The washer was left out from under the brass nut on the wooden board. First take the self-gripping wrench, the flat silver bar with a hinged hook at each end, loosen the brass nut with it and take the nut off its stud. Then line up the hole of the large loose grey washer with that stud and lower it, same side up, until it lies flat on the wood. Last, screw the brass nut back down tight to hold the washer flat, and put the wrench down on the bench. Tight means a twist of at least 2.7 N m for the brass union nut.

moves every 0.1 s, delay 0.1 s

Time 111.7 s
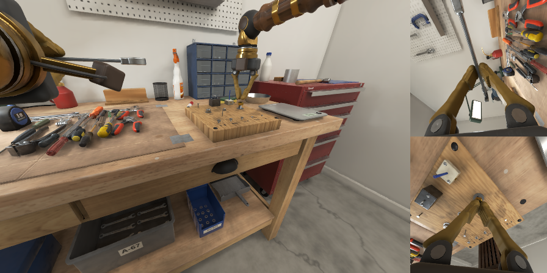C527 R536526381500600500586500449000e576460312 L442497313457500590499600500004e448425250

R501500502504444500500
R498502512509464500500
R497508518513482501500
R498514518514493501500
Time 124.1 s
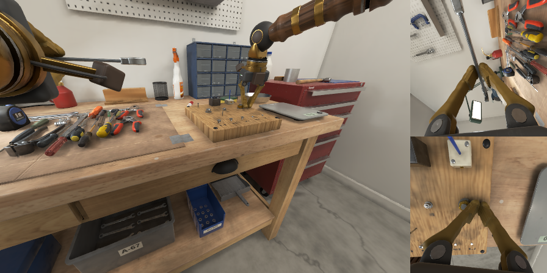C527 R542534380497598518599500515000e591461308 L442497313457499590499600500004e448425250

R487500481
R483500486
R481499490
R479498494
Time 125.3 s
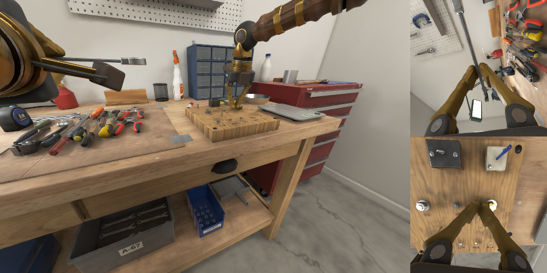C527 R530533382497599516599501516000e580462312 L442497313457500590499600500004e448425250

R517502517
R523500510
R523499504
R525500500
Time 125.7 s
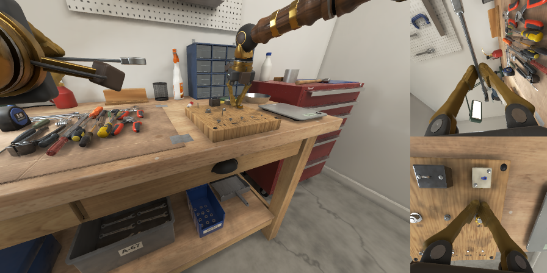C527 R535534387497599517599500516000e579464312 L442497313457500590499600500004e448425250

R522498493
R518499487
R513498482
R510499478
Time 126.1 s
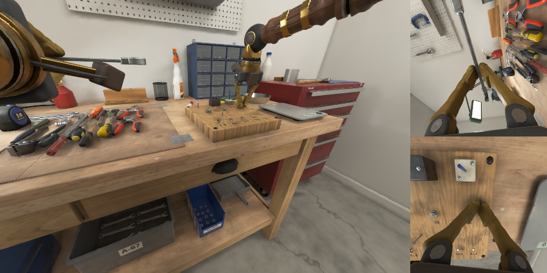C527 R540534387497598518599500516000e583463311 L442497313457500590499600500004e448424250

R508499479
R509498481
R508491483
R505485486
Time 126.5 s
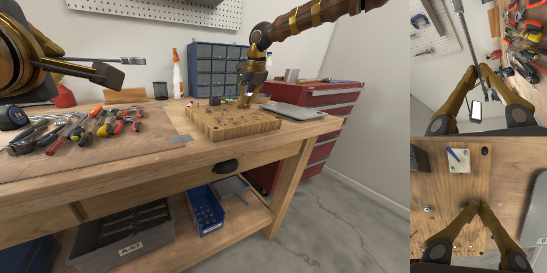C527 R543533382497598518599500515000e589462309 L442497313457499590499600500004e448425250

R508483495
R512489495
R516491492
R516493491
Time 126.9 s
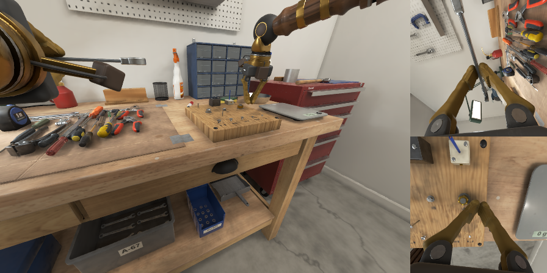C527 R545529381497598517599500516000e591460308 L442497313457500590499600500004e448425250

R511495494
hold
hold
hold
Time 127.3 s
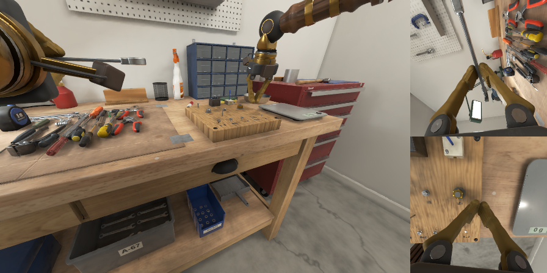C527 R548528380497598517599500516000e595460306 L442497313457500590499600500004e448425250

hold
hold
R501484492500504500536
R498468485499508500500
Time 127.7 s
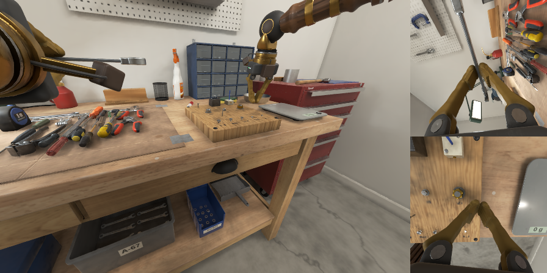C527 R548527380497598517599500515000e595459306 L442497313457500590499600500004e448425250

R490453477498513501500
R480449471497515501500 L501499498
R468452467496517501500 L503502501500497500500
R459457464496517501500e467481507 L505505504500493500500
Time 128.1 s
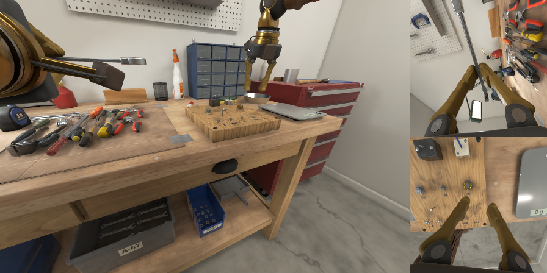C527 R544515374498599516600502502036e596454304 L442497313457500590499600500004e448425250

R452464463496517500500e461484509 L507507507501491499500e501520515
R448470462496517500500 L508508507501490499500e497523517
R445476462496518501500 L508508507501490499500e494525517
R442480463497518501500 L508509507500490499500e494526517
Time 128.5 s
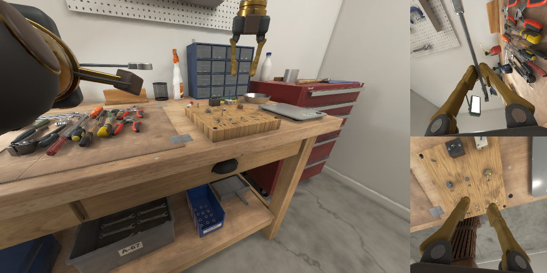C527 R526502361500599512598502481036e587445304 L444500316447499585500600501004e450430254

R441483464497518501500 L508508507500489500500e495526517
R441486464497517501500 L508508507500489500500e495527517
R440488464496517501500 L508508507500490500500e496528516
R439491464496518501500 L508509507500490499500e497528515
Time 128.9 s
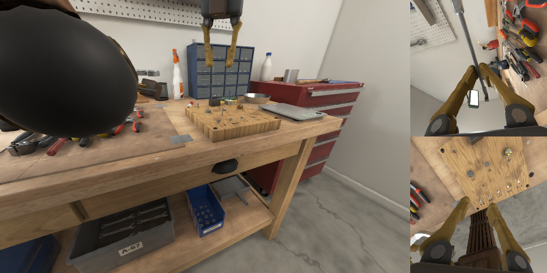C527 R509498352501600509593502464036e577441305 L446503318438499578499600500004e449435257

R438492465496518502500 L508509506500491499500e500526513
R438494465497518502500 L508508506500493499500e502523511
R438495466497517502500
R438496466497517501500 L504502501
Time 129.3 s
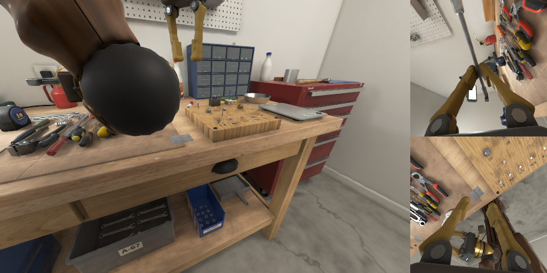C527 R486495340501600504583501444036e556437304 L449506321430500572500600500004e451442261

R437497466497517501500
R438498466497516501500
R442499468498511501500
R450502472
